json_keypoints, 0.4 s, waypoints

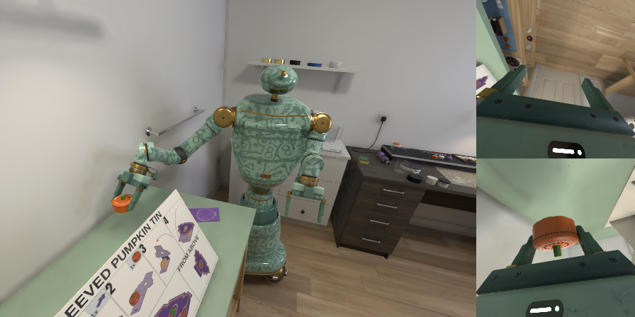R 515 -569 136, 60 -26 -76, 40 91 1, 75. L 497 110 127, 43 -8 -90, 20 98 1, 110. Base. Camera 1142 -152 657, -90 0 -43, -4 100 7
{"right": {"points": [443.5, -537.6, 226.9, 496.1, -612.1, 135.6, 534.4, -525.3, 136.2]}, "left": {"points": [446.2, 119.8, 235.3, 510.4, 173.6, 127.6, 484.6, 46.2, 127.0]}, "base": [0.0, 0.0, 0.000]}

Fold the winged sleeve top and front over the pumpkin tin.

{"right": {"points": [443.6, -537.4, 226.7, 498.1, -607.3, 135.4, 532.4, -529.9, 135.9]}, "left": {"points": [446.2, 119.6, 235.3, 510.4, 173.4, 127.6, 484.5, 46.0, 127.0]}, "base": [44.4, 90.9, -0.161]}
